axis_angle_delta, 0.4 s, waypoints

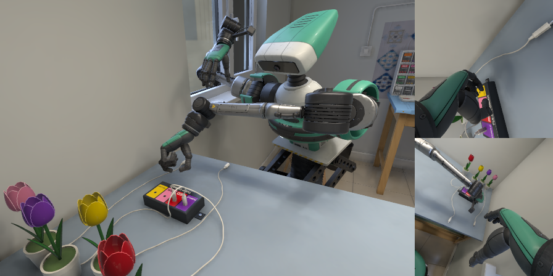R 366 -163 296, 0 0 -100, 96 29 0, 96, tips 15 -12 123, 21 106 124, 4 106 125, -13 107 122, -28 104 102. L 648 -18 64, 29 43 -86, -74 67 9, 10, tips 18 -29 107, 18 -65 108, 6 -44 74, -10 -41 65, -21 -40 58. Base. Camera 862 532 420, -48 -79 -38, -84 54 -6

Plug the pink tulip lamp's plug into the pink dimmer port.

right position: 0.0 0.0 0.0
left position: -3.6 -6.6 -0.1; rotation: -0.65 0.71 -0.27 29.4; gripper: 1.0; thumb: 0.0 0.0 0.0; index: 0.0 0.0 0.0; middle: 0.0 0.0 0.0; ring: 0.0 0.1 0.1; little: 0.0 0.1 0.1
base: 0.0 0.0 0.0
